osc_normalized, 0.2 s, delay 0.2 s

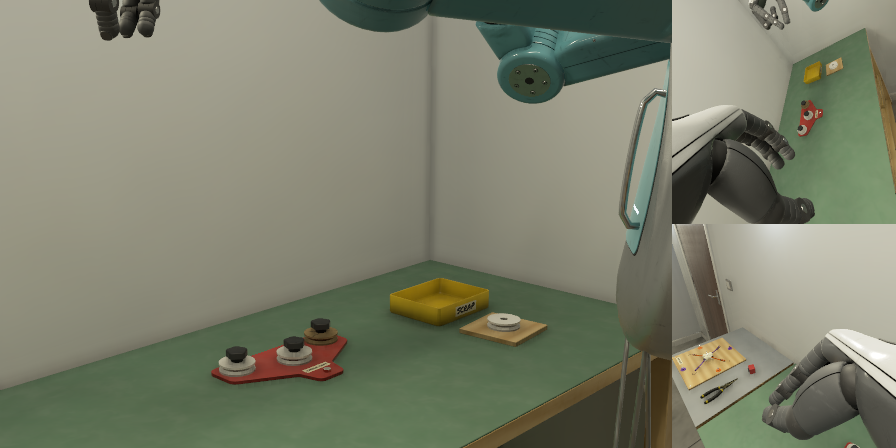R 452 12 557, -7 65 -76, 99 10 0, 0, tips 15 35 124, 17 52 126, 6 44 74. L 512 374 539, 0 0 -100, -26 97 0, 44, tips 15 -17 124, 24 -76 125, 7 -76 125. Base. Camera 49 1018 550, 38 -89 -23, -92 -39 -1

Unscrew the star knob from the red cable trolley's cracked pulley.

[0.001, 0.002, -0.054, 0.000, 0.000, 0.000, 1.00, 0.000, 0.017, 0.001, 0.000, 0.000, 0.000, 0.000, 0.000, 0.000, 0.003, 0.006, -0.054, 0.000, 0.000, 0.000, 0.09, 0.000, 0.000, 0.000, 0.000, 0.000, 0.000, 0.000, 0.000, 0.000, 0.000, 0.000, 0.000]
